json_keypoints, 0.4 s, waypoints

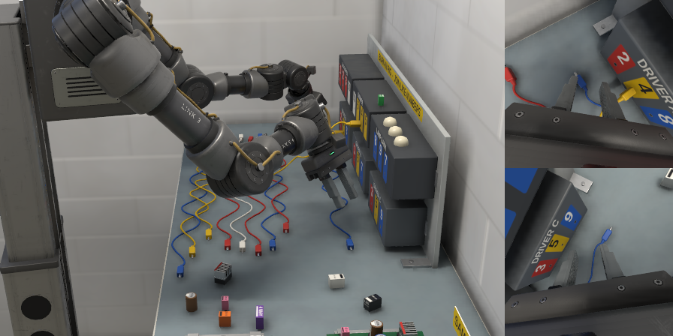R 573 -67 99, 37 -35 -86, -82 -56 -12, 37. L 675 516 68, 48 34 -81, 57 -82 0, 37. Base. Camera 107 -1428 813, 17 90 -41, 98 -19 -2
{"right": {"points": [528.7, -24.5, 202.0, 596.4, -50.9, 102.3, 549.8, -82.9, 95.4]}, "left": {"points": [617.4, 475.8, 165.1, 691.4, 492.9, 68.0, 658.9, 539.6, 68.1]}, "base": [0.0, 0.0, 0.000]}

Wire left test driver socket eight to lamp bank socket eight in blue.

{"right": {"points": [542.4, -50.0, 155.8, 593.4, -100.9, 55.8, 540.7, -122.2, 55.9]}, "left": {"points": [625.4, 477.4, 150.9, 696.6, 508.0, 55.0, 656.5, 548.4, 55.0]}}
